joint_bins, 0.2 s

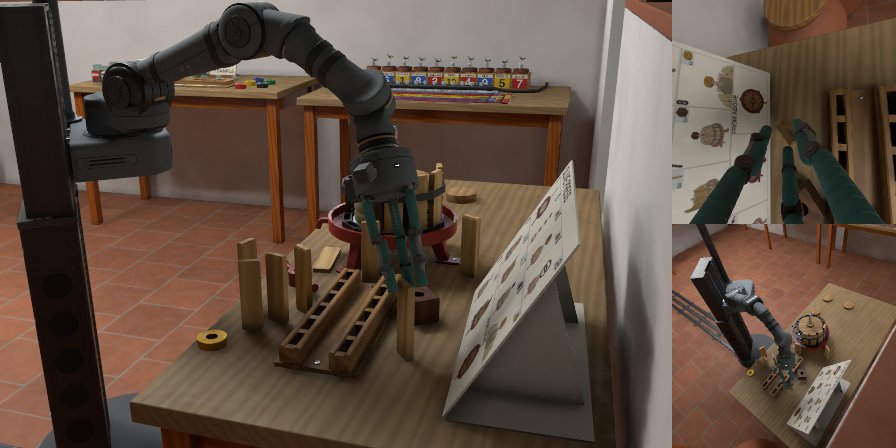R joints 76 -30 60 63 -44 43 -126, 431 -652 126, 2 -50 -86, -100 -3 0, 36. Torso joints 734. Base. Camera 12 -1556 556, 30 90 -32, 95 -33 -2

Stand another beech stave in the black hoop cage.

127 130 132 125 128 126 129 72 128 128 128 128
